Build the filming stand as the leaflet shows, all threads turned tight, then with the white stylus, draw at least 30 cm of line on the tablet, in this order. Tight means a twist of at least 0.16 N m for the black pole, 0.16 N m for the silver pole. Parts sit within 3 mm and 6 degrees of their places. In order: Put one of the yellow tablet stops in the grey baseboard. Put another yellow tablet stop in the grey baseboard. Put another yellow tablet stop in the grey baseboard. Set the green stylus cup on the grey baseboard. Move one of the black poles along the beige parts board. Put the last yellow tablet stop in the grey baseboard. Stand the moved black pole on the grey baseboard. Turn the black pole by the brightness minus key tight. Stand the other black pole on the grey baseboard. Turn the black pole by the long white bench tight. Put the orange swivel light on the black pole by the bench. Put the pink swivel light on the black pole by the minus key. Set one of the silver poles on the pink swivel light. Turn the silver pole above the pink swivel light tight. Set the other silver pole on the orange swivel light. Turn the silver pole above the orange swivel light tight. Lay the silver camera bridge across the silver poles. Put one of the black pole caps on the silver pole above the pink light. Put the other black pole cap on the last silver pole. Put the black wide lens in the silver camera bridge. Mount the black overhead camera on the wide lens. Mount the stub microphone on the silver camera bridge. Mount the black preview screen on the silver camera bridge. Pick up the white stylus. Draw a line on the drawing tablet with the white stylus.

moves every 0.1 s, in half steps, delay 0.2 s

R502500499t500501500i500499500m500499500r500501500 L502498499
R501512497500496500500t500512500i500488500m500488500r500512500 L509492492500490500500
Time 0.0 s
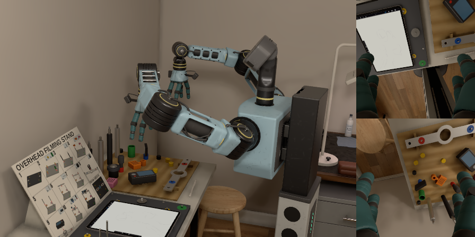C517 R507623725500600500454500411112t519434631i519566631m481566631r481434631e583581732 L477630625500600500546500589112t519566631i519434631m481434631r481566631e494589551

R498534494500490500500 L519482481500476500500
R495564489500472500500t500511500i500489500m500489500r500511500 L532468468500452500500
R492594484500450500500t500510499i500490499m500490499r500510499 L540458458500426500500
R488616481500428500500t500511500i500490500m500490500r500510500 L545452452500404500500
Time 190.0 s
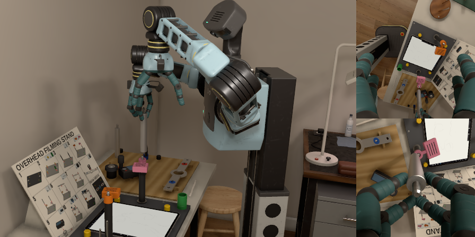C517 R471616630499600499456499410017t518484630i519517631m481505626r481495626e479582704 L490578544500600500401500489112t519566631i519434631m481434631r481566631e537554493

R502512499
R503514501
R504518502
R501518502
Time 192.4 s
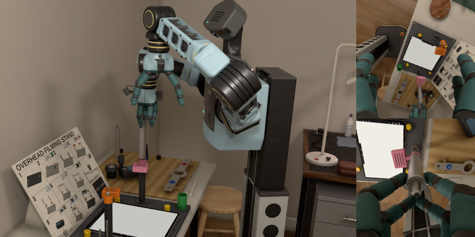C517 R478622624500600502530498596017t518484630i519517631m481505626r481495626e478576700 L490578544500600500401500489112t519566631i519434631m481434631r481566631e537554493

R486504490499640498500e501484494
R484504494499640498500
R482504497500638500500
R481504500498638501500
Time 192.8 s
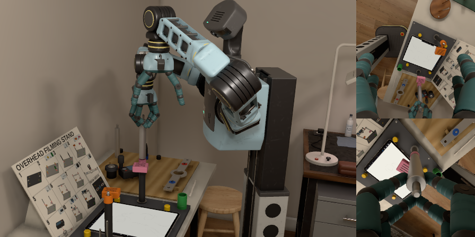C517 R476622622502600501591498542017t518484630i519517631m481505626r481495626e478572698 L490578544500600500401500489112t519566631i519434631m481434631r481566631e537554493

R482504505498638501500
R483504511498640501500
R485504514498640501500e514482515
R487504518500640500500e516482518
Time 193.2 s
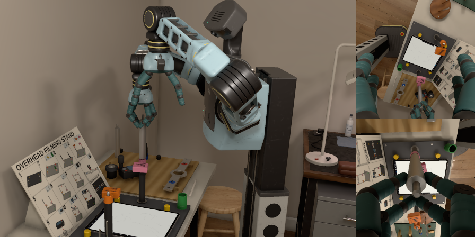C517 R473622622501600499592498462017t518484630i519517631m481505626r481495626e479569698 L490578544500600500401500489112t519566631i519434631m481434631r481566631e537554492

R492504517497630499500e516484518
R495504515498592501500
R498504508498548501500
hold
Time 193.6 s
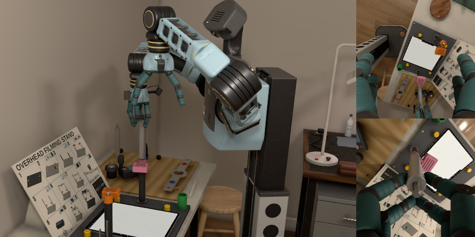C517 R470622624501600498537498407017t518484630i519517631m481505626r481495626e481566701 L490578544500600500401500489112t519566631i519434631m481434631r481566631e537554492

R501504502500504500500
hold
Rt500520491i500465479m500479486r500521486
R503504501503494501500t500507498i500487495m500492496r500508496
R502504499504484502500t500499500i500501500m500501500r500499500
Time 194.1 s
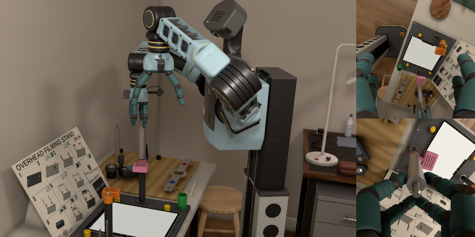C517 R470622625500600497525497403017t518484630i519517631m481505626r481495626e482566702 L490578544500600500401500489112t519566631i519434631m481434631r481566631e537554492

R502504496504468502500t500497500i500503500m500503500r500497500
R504504495504450502500t500495500i500505500m500505500r500495500
R508502490501420502500t500490500i500508499m500514502r500486502
R513500487500392500500t500492501i500508500m500516504r500485504
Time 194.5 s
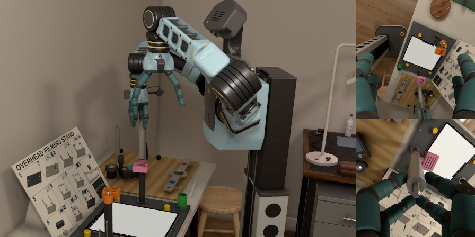C517 R470622625500600499533499405022t518482630i519520631m481507627r481493627e481566701 L490578544500600500401500489112t519566631i519434631m481434631r481566631e537554492

R517500486500374500500t500496501i500504500m500514504r500486504
R520498490500368500500m500509502r500491502
R520500494500366500500m500505501e493512493
R522500498500364500500r500497500e495512496
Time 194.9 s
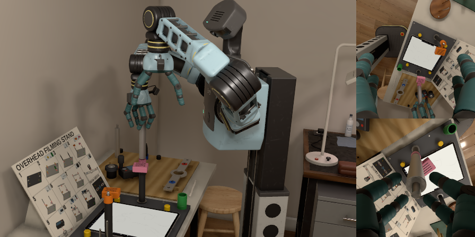C517 R472622623500600500579500439038t518473631i519527631m481521630r481479630e479568699 L490578544500600500401500489112t519566631i519434631m481434631r481566631e537554492

R523500502500364500500e497510499
R522498505500364500500m500501500
R521500510500364500500
R519500514500366500500m500501500
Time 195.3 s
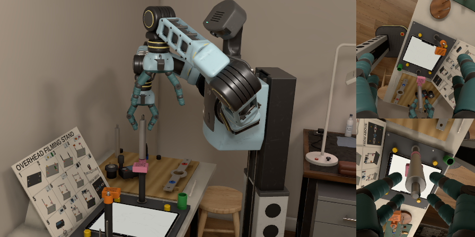C517 R475622622500600500599500516037t518474631i519527631m481525631r481474631e478570698 L490578544500600500401500489112t519566631i519434631m481434631r481566631e537554493

R516500518500366500500
R512500519500366500500
R508500521500364500500
R505500523500364500500e507516519
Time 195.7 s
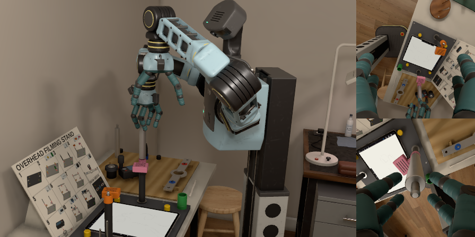C517 R478622623500600500556500583037t518474631i519527631m481526631r481474631e478574700 L490578544500600500401500489112t519566631i519434631m481434631r481566631e537554492

R501500523500364500500
R497500521500364500500
R491500520500364500500
R487498518500364500500
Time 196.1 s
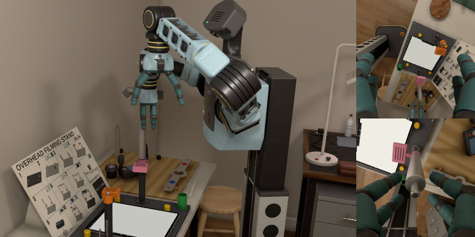C517 R479622627500600500478500597037t518474631i519527631m481526631r481474631e479577703 L490578544500600500401500489112t519566631i519434631m481434631r481566631e537554492

R485498514500364500500e504516510
R483500511501364502500e502514506
R482500505501364502500e498512501
R482500502500372500500e497512499
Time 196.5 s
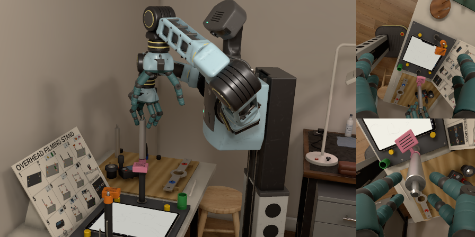C517 R477622630500600500413500550037t518474631i519527631m481526631r481474631e480581705 L490578544500600500401500489112t519566631i519434631m481434631r481566631e537554492

R487500501500410500500
R494500502500454500500
hold
R503498501
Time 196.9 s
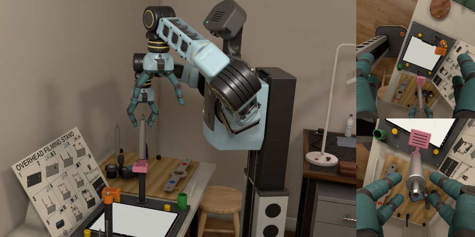C517 R473622631500600500402500478037t518474631i519527631m481526631r481474631e480583705 L490578544500600500401500489112t519566631i519434631m481434631r481566631e537554492

hold
Rt500506500i500494500m500494500r500505500
Rt500512500i500488500m500488500r500511500
R503498498t500512500i500488500r500511500
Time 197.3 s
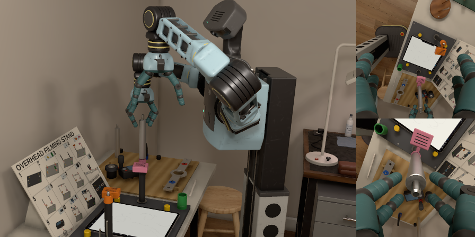C517 R473622631500600500404500472037t518474631i519527631m481526631r481474631e480583705 L490578544500600500401500489112t519566631i519434631m481434631r481566631e537554492

R503498498500504500500t500503499i500496499m500496499r500504499
R504498500500510500500t500511495i500483493m500484493r500516494
R506500501500526500500t500521489i500467482m500471483r500529484
R510500501500546500500t500528484i500459473m500464475r500536475
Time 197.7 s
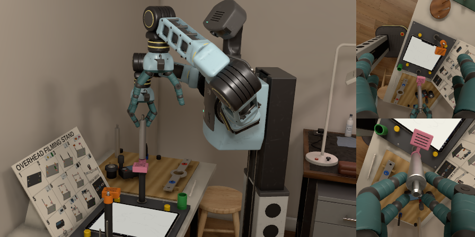C517 R473622630500600500404500473022t518482631i519520631m481516631r481483630e480583705 L490578544500600500401500489112t519566631i519434631m481434631r481566631e537554492

R516498499500578500500m500474482r500526481
R519498497498608501500t501528485i500459473m500474482r500526481
R522498493498628501500
R521498492500636500500e500482496
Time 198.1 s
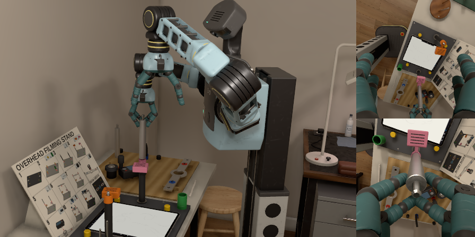C517 R475622630500600500400500505018t518484630i519518630m481505625r481495626e480582705 L490578544500600500401500489112t519566631i519434631m481434631r481566631e537554492

R519498485500636500500e497476492
R515498483500636500500
R511498481498636501500
R509498480498638501500
